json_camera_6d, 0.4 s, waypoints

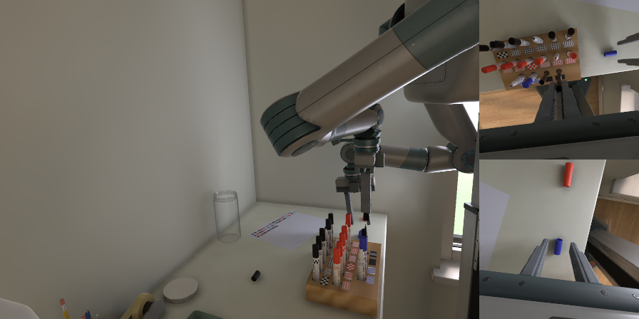R 442 225 1068, 18 97 14, 86 -9 -50, 46. L 365 137 840, 8 98 20, 46 -22 86, 13. Base. Camera 530, -8 -98 -21
{"right": {"position": [0.442, 0.225, 1.068], "rotation": [0.469, -0.214, 0.857, 0.864, -0.090, -0.495], "gripper": 0.046}, "left": {"position": [0.365, 0.137, 0.840], "rotation": [-0.883, -0.022, 0.469, 0.462, -0.219, 0.859], "gripper": 0.013}, "base": [0.000, 0.000, 0.000]}

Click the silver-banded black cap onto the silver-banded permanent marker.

{"right": {"position": [0.443, 0.232, 1.068], "rotation": [0.469, -0.213, 0.857, 0.864, -0.089, -0.495], "gripper": 0.028}, "left": {"position": [0.364, 0.142, 0.841], "rotation": [-0.883, -0.022, 0.469, 0.462, -0.219, 0.860], "gripper": 0.000}, "base": [0.000, 0.000, 0.000]}
